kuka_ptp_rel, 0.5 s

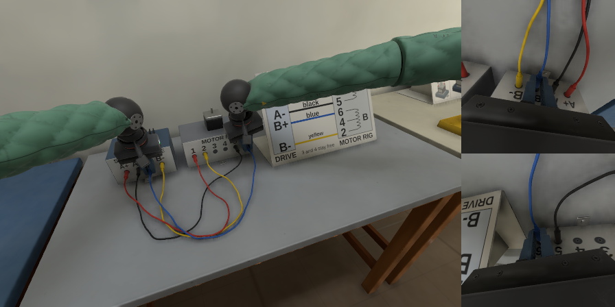R joints 96 5 -104 76 -100 82 -115, 879 167 54, 28 -17 -95, -12 97 -21, 11. L joints 107 62 -118 97 86 -66 43, 839 484 54, 25 3 -97, -12 99 0, 10. Torso joints 605. Camera 314 297 444, 81 -10 -58, -18 -98 -7

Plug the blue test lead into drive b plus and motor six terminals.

R: PTP_REL {A1 -0.40, A2 -0.88, A3 0.06, A4 -2.75, A5 0.15, A6 -0.28, A7 -1.82}
R: GRIP(0.0)
L: PTP_REL {A1 -0.70, A2 -1.28, A3 0.44, A4 -2.42, A5 0.87, A6 0.22, A7 -1.26}
L: GRIP(0.0)
